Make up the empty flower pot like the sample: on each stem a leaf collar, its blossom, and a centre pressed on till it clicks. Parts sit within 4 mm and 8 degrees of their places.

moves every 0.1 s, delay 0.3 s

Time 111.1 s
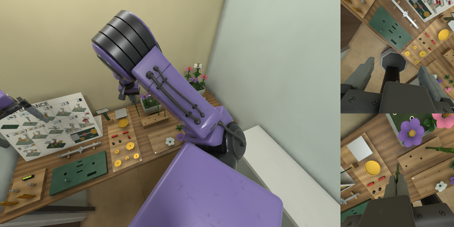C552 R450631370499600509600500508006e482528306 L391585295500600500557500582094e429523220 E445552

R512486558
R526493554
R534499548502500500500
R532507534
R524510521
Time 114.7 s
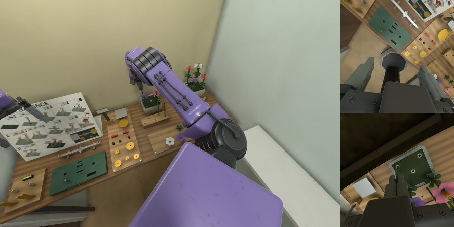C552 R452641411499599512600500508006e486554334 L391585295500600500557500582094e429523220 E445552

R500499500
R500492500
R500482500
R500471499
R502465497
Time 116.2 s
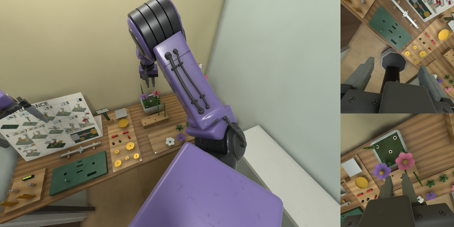C552 R475622393498599511599501515022e494525319 L391585295500600500557500582094e429523220 E445552

R527528478
R514525489
R505517496500499500500
hold
hold
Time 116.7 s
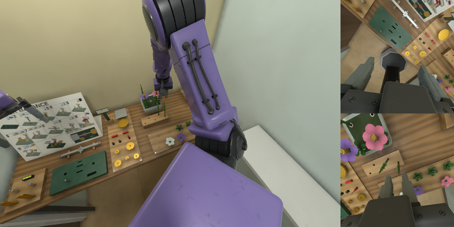C552 R492631379498600509598500520022e503517315 L391585295500600500557500582094e429523220 E445552

hold
hold
hold
R498510501
R497521501
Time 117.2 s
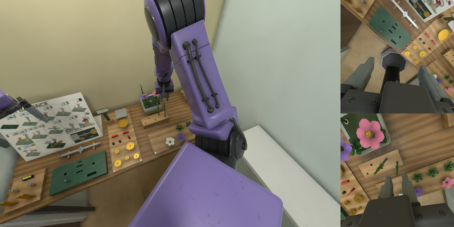C552 R493635378498600509598500521022e503518317 L391585295500600500557500582094e429523220 E445552

R498529500
R499530500
R500526500
R500520500
R500512499
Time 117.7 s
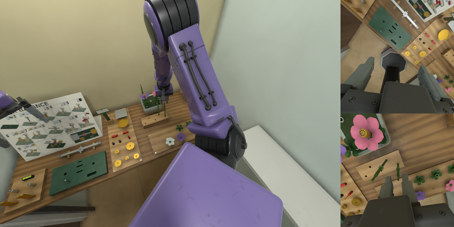C552 R492641378498600509598500521022e502521321 L391585295500600500557500582094e429523220 E445552

R500505499500500500500
hold
R500500500
hold
R500500500500500500478
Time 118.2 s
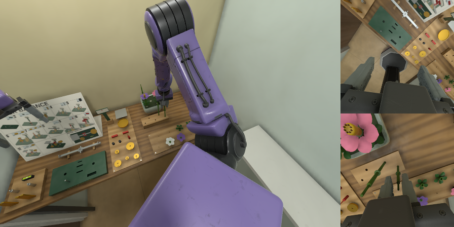C552 R492650378498600508598500521022e501526326 L391585295500600500557500582094e429523220 E445552

hold
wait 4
R500492500
R500482500
R501471501e500485482
R502465503
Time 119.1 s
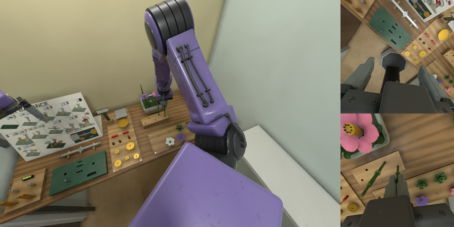C552 R492650378498600508598500520006e501526326 L391585295500600500557500582094e429523220 E445552

R506466515
R510470530
R511473545500500500500
R507476553501500500500
R496477556
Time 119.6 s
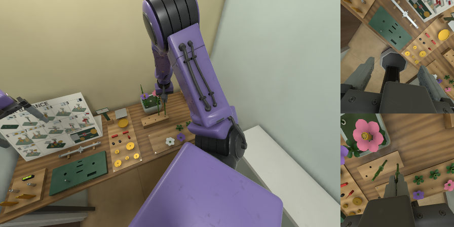C552 R493637380498600509598500520006e502520320 L391585295500600500557500582094e429523221 E445552

R483478553502500500500
R468481545
R455486535502500500500
R446493524
R444500514502500501500
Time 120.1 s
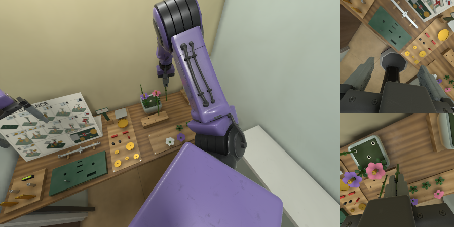C552 R493625403498600509598500521006e505525328 L391585295500600500557500582094e429523220 E445552

R455507506
R469510501
R484508498
hold
hold
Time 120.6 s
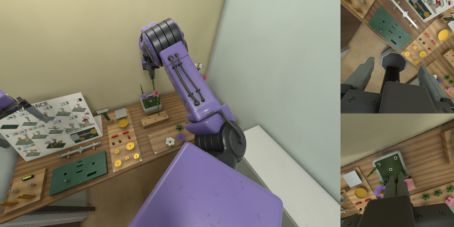C552 R471623414498599511598500520006e497538334 L391585295500600500557500582094e429523220 E445552

hold
hold
R506506507
R512511514
R513516514
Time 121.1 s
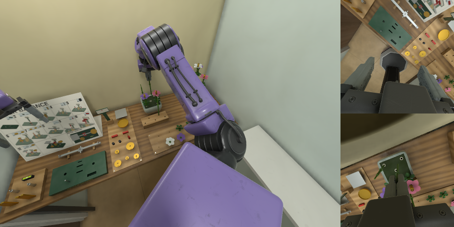C552 R467625414497599511598500521006e495540334 L391585295500600500557500582094e429523220 E445552

R508516509
R503514503
R500510500
R499507499
R500506499
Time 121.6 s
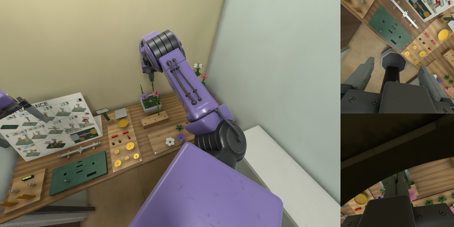C552 R471630418497599511598500521006e497544338 L391585295500600500557500582094e429523220 E445552

hold
hold
R500500500
hold
hold
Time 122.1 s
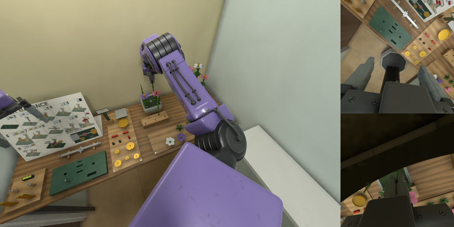C552 R471634419497599511598500521006e497546339 L391585295500600500557500582094e429523220 E445552

hold
R500509500
R500517500
R500520499
R499516499
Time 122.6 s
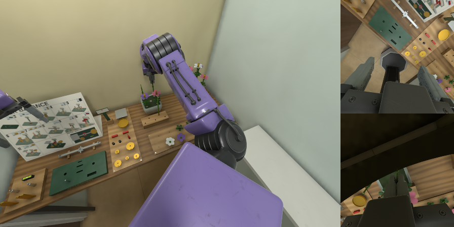C552 R471634419497599511598500521006e497546339 L391585295500600500557500582094e429523220 E445552

R499510499
R500505500
hold
hold
hold
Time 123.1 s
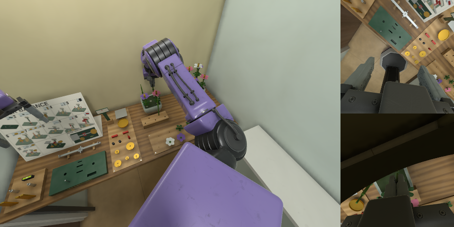C552 R471641418497599511598500521006e496550340 L391585295500600500557500582094e429523220 E445552

hold
R500501500500500500509
R500501500500500500511
hold
R500498500
R500491499e496496496
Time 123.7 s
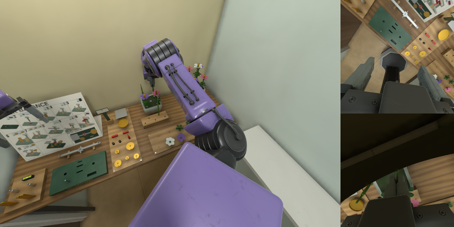C552 R471641419497599511598500521006e496551340 L391585295500600500557500582094e429523220 E445552

R500482499e498491495
R500470499
R502463498
R508468489500499499500
R516480479500498499507
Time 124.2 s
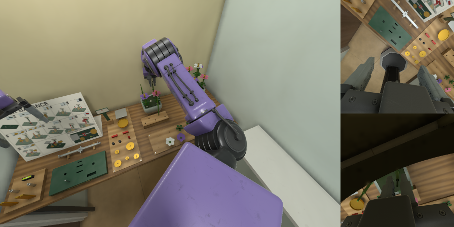C552 R471640418497599511598500521017e495549339 L391585295500600500557500582094e429523220 E445552

R525497467499495499500
R532510459499494500500
R534519455499492500500
R535524455499492500500
R534527456499491499500
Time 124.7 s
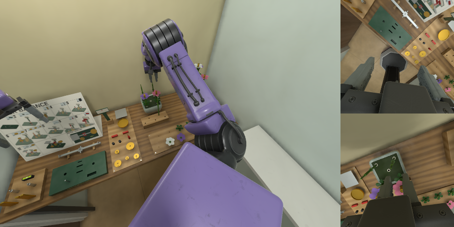C552 R476627412497599512597500523024e498535333 L391585295500600500557500582094e429523220 E445552

R533530457499491499500
R532531458499490499500
R531532458499490499500
R531533459499490499500
R531535460499491499500
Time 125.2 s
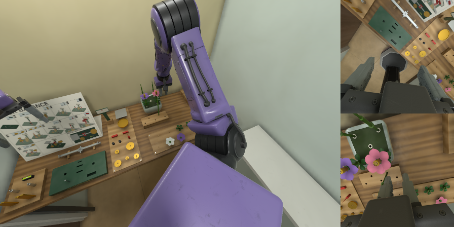C552 R490637393496599510594500535024e505524327 L391585295500600500557500582094e429523220 E445552

R530536461499491500500
R530537461499492500500
R528538463499492500500
R526538466499493499500
R519533475
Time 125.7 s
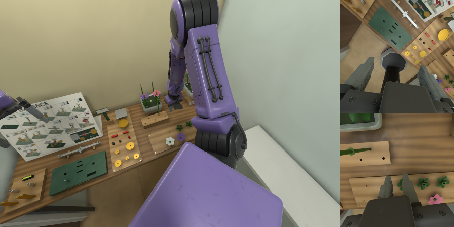C552 R507655372495600508586500551024e516524332 L391585295500600500557500582094e429523220 E445552

R512525484500498500500
R505514493
R502506497
hold
hold
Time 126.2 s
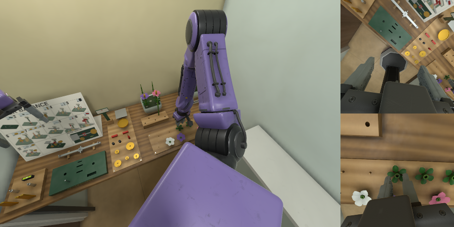C552 R517671358495600507581500559024e525533342 L391585295500600500557500582094e429523220 E445552

hold
R499507499
R499514498
R499517498
R499514500
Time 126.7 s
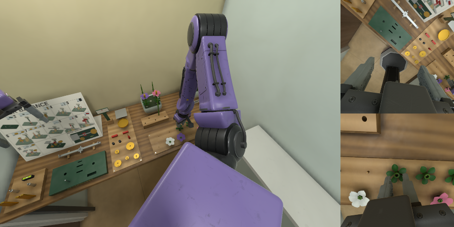C552 R518673358495600507581500559024e526535343 L391585295500600500557500582094e429523220 E445552

R499509500
R500505500
hold
hold
hold
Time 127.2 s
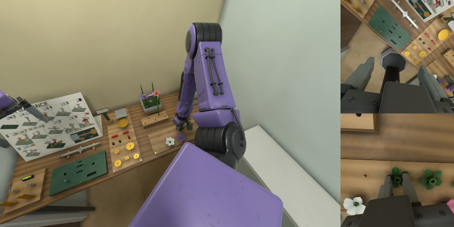C552 R517679357495600507581500559024e526541346 L391585295500600500557500582094e429523220 E445552

R500499500500500500484
hold
hold
hold
R500500500500500500495
hold
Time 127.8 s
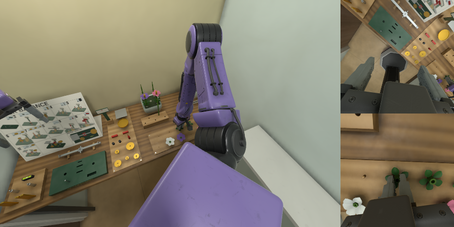C552 R517679357495600507581500559013e526541347 L391585295500600500557500582094e429523220 E445552

hold
R500492500
R499484499
R493476499
R486471499
R473467501
R462465503
R455464506500501499500
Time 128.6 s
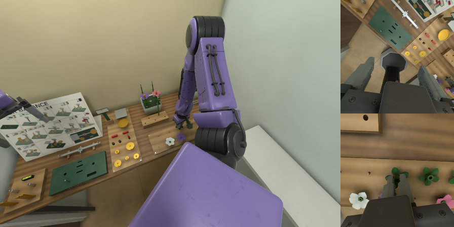C552 R516673357494600507581500559013e525536344 L391585295500600500557500582094e429523220 E445552

R453465509
R453465512500501500500e465483464
R454465515e471488468
R456466519499501501500e476492472
R457466523
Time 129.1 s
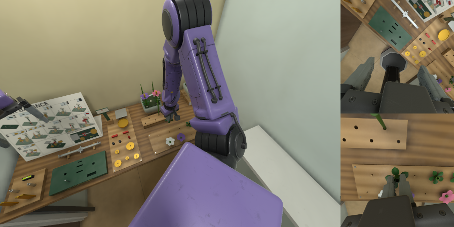C552 R500658359496600508582499558013e510524329 L391585295500600500557500582094e429523220 E445552

R459467526500501500500
R460467529500501500500
R463468532
R465468535500501501500
R468469538
